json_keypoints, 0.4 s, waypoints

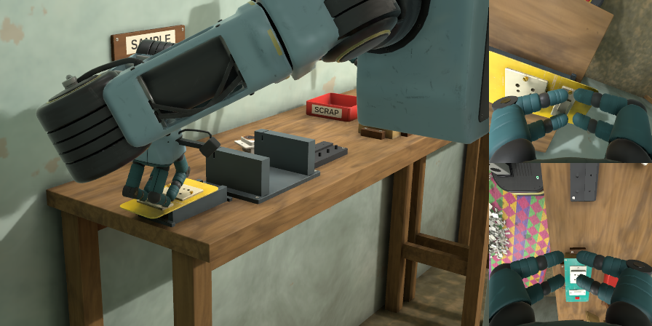R 394 -433 144, 0 0 -100, 100 0 0, 14, tips 19 -15 109, 19 15 109, -19 15 109, -19 -15 110. L 438 154 27, 11 -1 -99, -35 94 -4, 5, tips 19 11 108, 19 -11 106, -19 -11 107, -19 11 107. Base. Camera -313 898 434, 59 -75 -31, -79 -62 0
{"right": {"points": [393.8, -432.4, 263.7, 377.0, -432.7, 143.7, 410.7, -432.7, 143.7], "thumb": [18.6, -15.0, 109.3], "index": [18.6, 14.9, 109.3], "middle": [-18.6, 15.1, 109.2], "ring": [-18.6, -15.4, 109.5]}, "left": {"points": [425.1, 155.1, 146.4, 433.8, 166.2, 26.5, 442.6, 142.3, 27.7], "thumb": [18.6, 11.1, 107.6], "index": [18.6, -10.5, 106.0], "middle": [-18.6, -10.7, 106.5], "ring": [-18.6, 10.6, 106.6]}, "base": [0.0, 0.0, 0.000]}

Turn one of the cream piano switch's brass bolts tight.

{"right": {"points": [393.4, -432.0, 263.9, 377.0, -432.4, 143.8, 410.4, -432.3, 143.9], "thumb": [18.6, -15.0, 109.2], "index": [18.6, 15.0, 109.2], "middle": [-18.6, 15.6, 109.4], "ring": [-18.6, -15.4, 109.6]}, "left": {"points": [425.0, 155.8, 150.5, 432.3, 170.8, 30.5, 443.9, 139.5, 31.9], "thumb": [18.6, 14.9, 109.3], "index": [18.6, -14.6, 108.9], "middle": [-18.6, -15.4, 109.0], "ring": [-18.6, 15.5, 109.2]}}
